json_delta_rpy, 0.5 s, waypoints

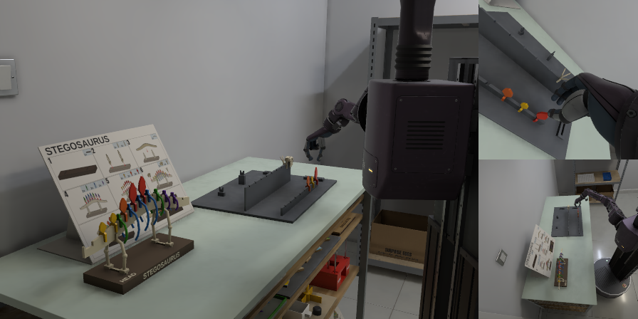R 143 -693 120, 1 0 -100, 91 -41 1, 15, tips 12 25 105, 20 53 105, 5 53 106, -8 34 55, -18 33 50. Base. Camera 342 908 474, 4 -97 -22, -100 -4 0

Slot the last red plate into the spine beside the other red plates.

{"arm": {"position": {"x": -7.8, "y": -5.1, "z": -17.6}, "rotation": {"roll": -0.2, "pitch": 0.3, "yaw": -0.1}, "thumb": {"thumb_x": 0.0, "thumb_y": -0.3, "thumb_z": 0.0}, "index": {"index_x": 0.0, "index_y": -0.1, "index_z": 0.0}, "middle": {"middle_x": 0.0, "middle_y": 0.4, "middle_z": 0.0}, "ring": {"ring_x": 0.0, "ring_y": 0.1, "ring_z": 0.0}, "little": {"little_x": 0.2, "little_y": 0.0, "little_z": 0.1}}, "base": {"forward": 0.0, "left": -0.2, "turn_left": 0.0}}
